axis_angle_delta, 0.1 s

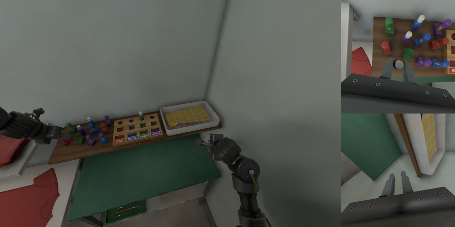R 534 -205 1085, 67 -4 -74, 74 -4 67, 18. L 529 521 1142, 45 3 -89, 6 -100 0, 26. Base. Head 0 41. Camera 134 0 1645, 75 0 -66, 0 -100 0

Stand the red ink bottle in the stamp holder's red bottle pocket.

right position: 0.0 0.0 0.0; rotation: -0.37 0.70 0.61 0.1
left position: 0.7 -0.9 2.5; rotation: -0.02 0.01 -1.00 0.5; gripper: 2.0
base: 0.0 0.0 0.0
